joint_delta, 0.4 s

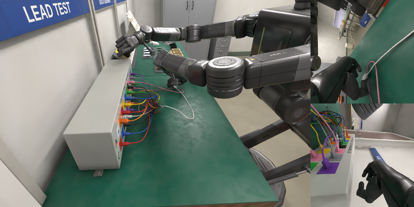R joints 79 37 -65 64 137 -35 -120, 731 -151 184, 83 31 -47, -13 92 38, 6, tips 17 32 106, 18 62 108, 6 43 74, -10 40 66, -21 39 59. L joints 86 2 -92 66 125 -68 -117, 440 -151 13, 15 -43 -89, 94 33 0, 15, tips 17 -26 106, 17 -68 108, 6 -43 74, -10 -40 66, -21 -39 60. Torso joints 222. Base. Camera 572 622 431, -2 -83 -56, -100 4 -2

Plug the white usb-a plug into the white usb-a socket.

R500500500500500500499499t500499500i500500500m500500500r500500500l500500500 L489503495502493516504501t500500500i500500500m500499499l500500500 B500500500
